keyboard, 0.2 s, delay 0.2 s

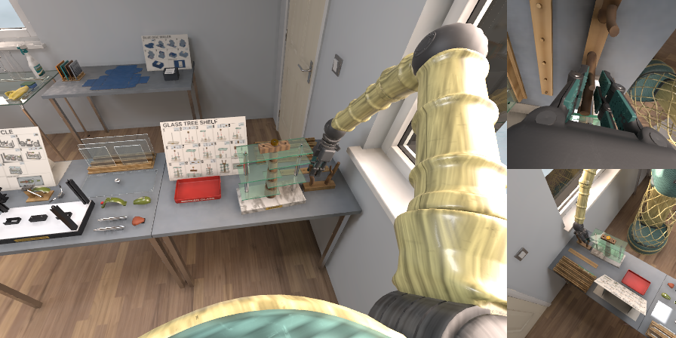R 285 771 764, -20 98 -7, 13 -4 -99, 21. Base. Head -23 45. Camera 893, 0 71 71, 100 0 0

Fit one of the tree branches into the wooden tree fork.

> r8 x21
